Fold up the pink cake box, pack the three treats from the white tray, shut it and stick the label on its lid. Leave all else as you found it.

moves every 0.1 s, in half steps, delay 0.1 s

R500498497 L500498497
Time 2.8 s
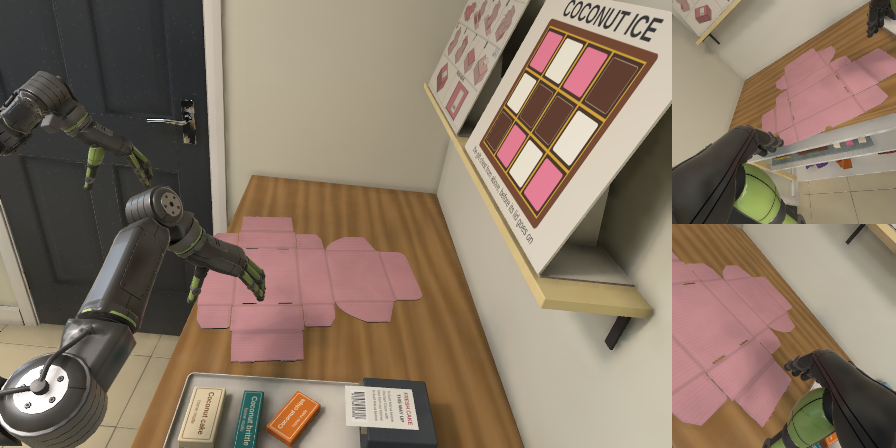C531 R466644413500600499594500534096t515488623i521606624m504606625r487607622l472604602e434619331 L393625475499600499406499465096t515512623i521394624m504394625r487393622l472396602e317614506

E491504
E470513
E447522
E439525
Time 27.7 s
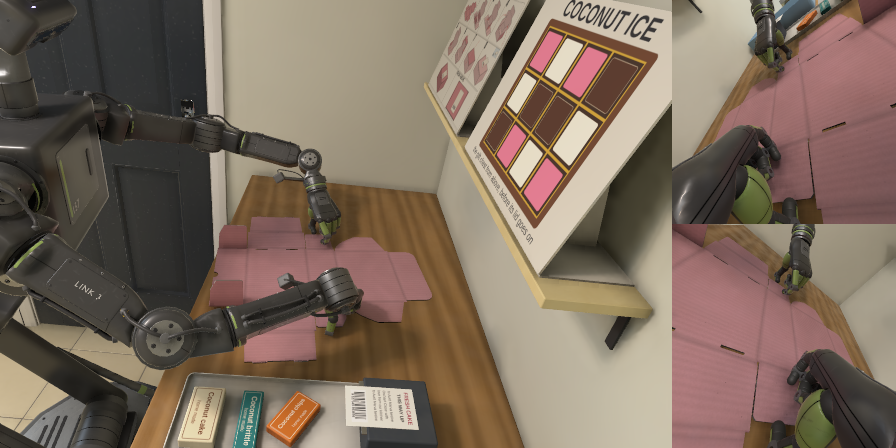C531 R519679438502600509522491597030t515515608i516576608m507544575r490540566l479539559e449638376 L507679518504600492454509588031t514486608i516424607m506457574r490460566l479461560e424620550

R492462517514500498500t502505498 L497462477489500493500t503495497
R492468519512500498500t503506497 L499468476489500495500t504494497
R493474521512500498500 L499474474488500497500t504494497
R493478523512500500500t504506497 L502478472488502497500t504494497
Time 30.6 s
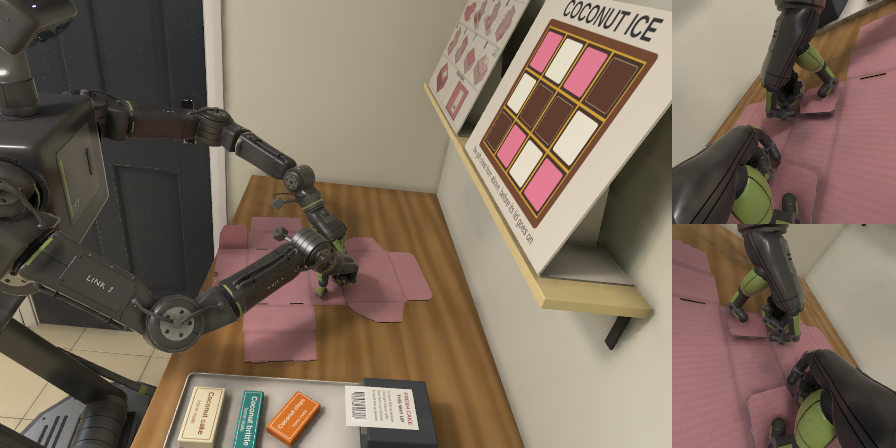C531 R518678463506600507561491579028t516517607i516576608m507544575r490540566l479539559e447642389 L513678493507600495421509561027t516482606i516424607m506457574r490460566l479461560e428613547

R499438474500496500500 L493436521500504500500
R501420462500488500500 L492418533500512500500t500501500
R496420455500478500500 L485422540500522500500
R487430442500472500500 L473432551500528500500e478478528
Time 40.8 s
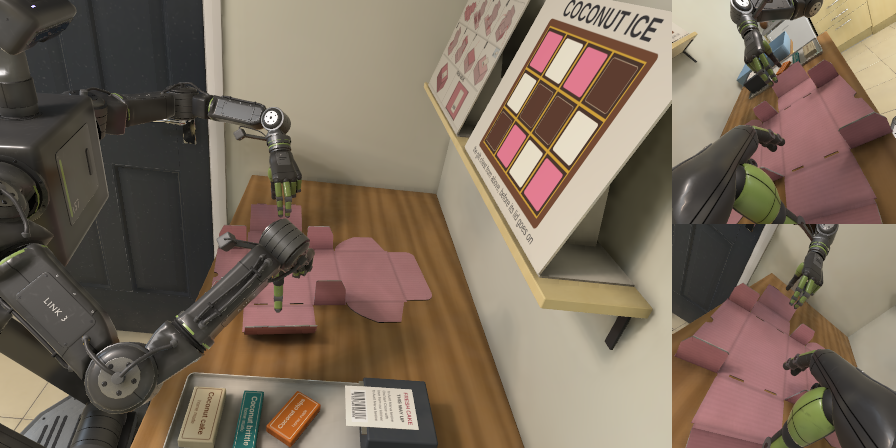C531 R490653432501600508507492599096t515489623i524603625m506605625r490540566l479539559e442638359 L479652518506599489468512594096t515510624i524396625m506395625r490460566l479461560e401606570

R481504570496490499500t500510501i500488500m500488500 L485496536479500471500t499487500i500513500m500512500
R484504566496490499500t500507501i500488500m500488500 L486494534479502471500t499485500i500513500m500512500
R484504564496490499500t500501498i500489500m500488500 L486494532479502473500t500485500i500512500m500512500
R484504564496490499500t500501498i500488500m500488500 L488494531479502473500t500487500i500512500m500512500
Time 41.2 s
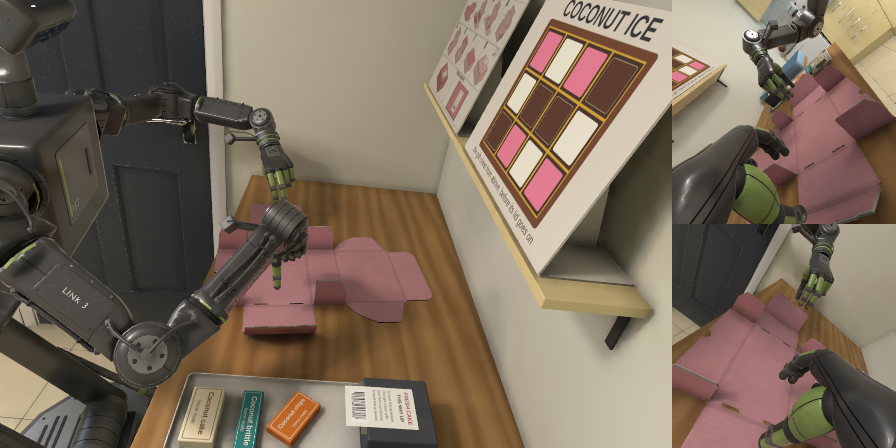C531 R487654448500600505499495600066t515505626i524585625m506588625r490540566l479539559e447638369 L476651525526593474473533591060t515490624i524417625m506411625r490460566l479461560e388609575

R482506564496490499500t500507499i500490500m500488500 L488496531481502473500i500505500m500512500
R482508562496490499500t500511500i500495500m500490500 L488498531481502473500t500499500i500505500m500511500
R485510557498490500500t500511500i500497500m500495500 L488502529481502473500t500498500i500503500m500505500
R488518547498492500500t500511500i500498500m500497500 L491510523485500478500i500502500m500501500l500500499
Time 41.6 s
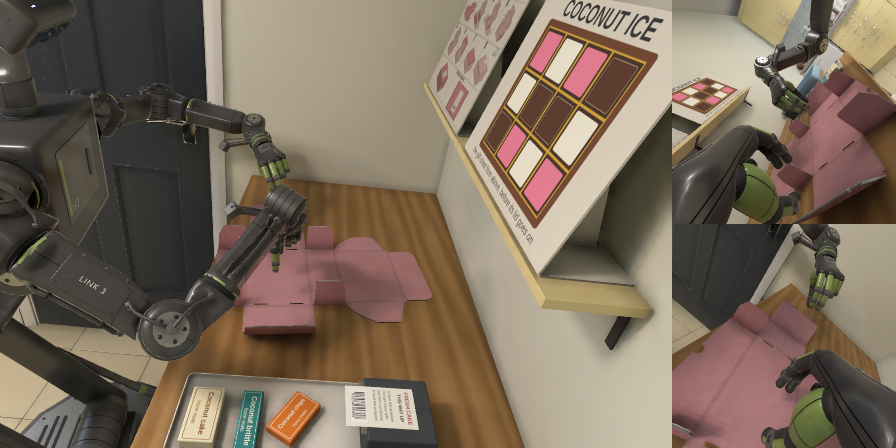C531 R483656462500600501492499600046t515511624i524572625m506573625r490540566l479539559e450637381 L475650532544581461482550585036t515478624i524427625m506427625r490460566l479461560e380610576

R489528537498494500500t500503499i500496499m500497499 L492520517488500482500t501489498i499505499m500504499r500500498l500500498
R494542519t501515497i499491498m500491497r500500498l500500498 L495536507t500497500i500502500m500502500r500500499l500500499e501534492
R496554503t500503500i500499500m500499500r499500500l500499500 L498548498t500502500i500499500m500501500r500500501l500500501e505542489
R498552498t501513498i499496499m500496499r500500499l500500499 L499550490500500500500e507540489
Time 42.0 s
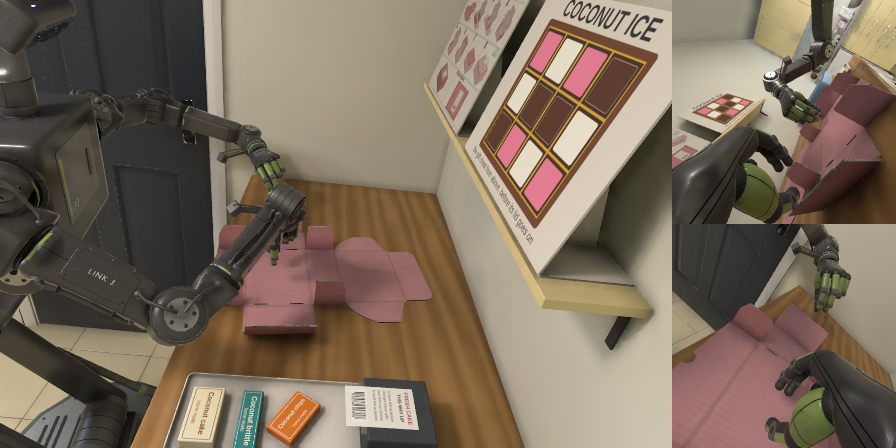C531 R482662470500600499487501599030t515522624i523567625m506567624r490540565l479539559e450638388 L474654536554571454489559580025t515471623i523432625m506431625r490460565l479461559e377615576

R499546496t499497501i501505501m500505501r500500501l500500501 L500542486i500499500r500500501e505536489
R498538498m500504501 L500534484e503534488
R498532500 L501530480e503532488
R498530500 L501528476e504534486
